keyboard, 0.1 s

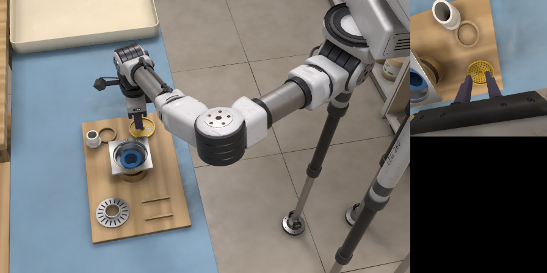R -155 1093 872, 0 100 0, -18 0 98, 30. Base. Camera 1156, 2 80 60, 100 -2 0

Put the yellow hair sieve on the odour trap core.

> f1
